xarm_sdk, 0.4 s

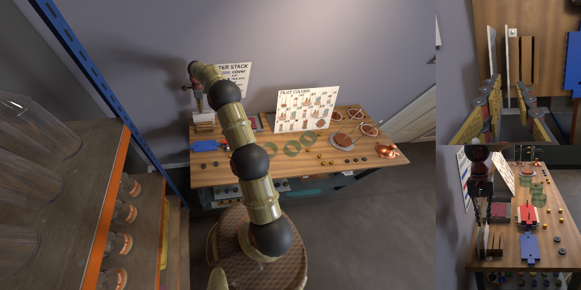R 832 10 175, 0 0 -100, -98 22 0, 22. Base. Camera 49 168 925, 52 -19 -83, -34 -94 0
arm.set_servo_cartesian([831.9, 10.4, 175.3, 179.8, -0.1, -102.5])
arm.set_gripper_position(141)
base.move(0.0, 0.0, 0.0)

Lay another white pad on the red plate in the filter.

arm.set_servo_cartesian([830.8, 6.4, 158.1, 179.7, -0.2, -102.5])
arm.set_gripper_position(115)
